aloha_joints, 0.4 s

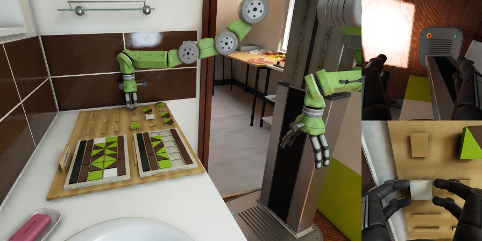R joints 31 39 25 27 144 110 33, 576 -495 23, 0 0 -100, 17 98 0, 39, tips 18 -28 130, 18 28 130, -18 27 131, -18 -28 130. L joints 2 -61 8 148 142 115 -131, 126 199 6, 0 0 -100, 0 -100 0, 126, tips 18 74 147, 18 -74 147, -18 -74 147, -18 74 147. Torso joints 731. Base. Camera 804 660 456, -37 -83 -41, -91 41 -2
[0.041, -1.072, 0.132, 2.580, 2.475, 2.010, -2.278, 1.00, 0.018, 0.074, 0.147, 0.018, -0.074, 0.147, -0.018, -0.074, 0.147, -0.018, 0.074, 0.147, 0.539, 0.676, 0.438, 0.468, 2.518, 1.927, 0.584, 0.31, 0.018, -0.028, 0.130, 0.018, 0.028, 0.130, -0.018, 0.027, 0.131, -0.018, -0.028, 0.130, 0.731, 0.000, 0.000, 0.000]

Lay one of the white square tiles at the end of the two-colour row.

[0.038, -1.072, 0.132, 2.580, 2.474, 2.011, -2.276, 1.00, 0.018, 0.074, 0.147, 0.018, -0.074, 0.147, -0.018, -0.074, 0.147, -0.018, 0.074, 0.147, 0.540, 0.678, 0.434, 0.468, 2.521, 1.921, 0.586, 0.15, 0.018, -0.023, 0.129, 0.018, 0.019, 0.128, -0.018, 0.018, 0.128, -0.018, -0.019, 0.128, 0.731, 0.000, 0.000, 0.000]
